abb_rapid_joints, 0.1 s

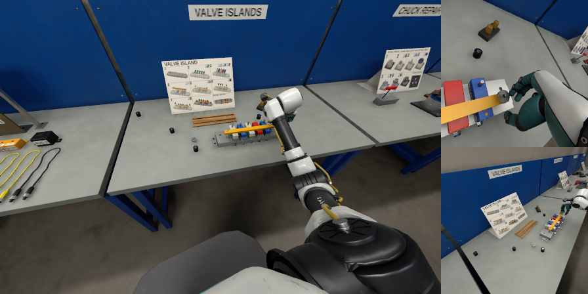R joints 30 38 89 8 -93 47, 507 -543 93, 0 0 -100, 57 -82 0, 29, tips 16 25 124, 24 70 125, 6 66 125, -10 40 66, -21 39 60. Torso joints 332. Base. Head -23 46. Camera 87 -38 571, 61 -27 -74, -39 -92 1
MoveAbsJ [30.2,38.4,89.5,8.4,-93.0,46.9], vmax, fine, tool0;
g_MoveTo 28.8;
Set_thumb [15.5,24.5,124.0];
Set_index [23.7,70.3,125.5];
Set_middle [5.9,66.4,124.7];
Set_ring [-9.8,40.3,65.9];
Set_little [-21.3,38.6,59.7];
Set_torso [332.3];
Set_base [0.0,0.0,0.0];
Set_head [-23.0,45.5];

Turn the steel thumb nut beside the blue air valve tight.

MoveAbsJ [35.4,36.1,82.0,5.7,-90.3,43.6], vmax, fine, tool0;
g_MoveTo 28.1;
Set_thumb [15.7,24.4,124.0];
Set_index [23.7,68.3,125.5];
Set_middle [5.9,68.4,125.7];
Set_ring [-9.8,40.4,65.3];
Set_little [-21.1,38.6,59.8];
Set_base [-0.3,0.0,0.0];
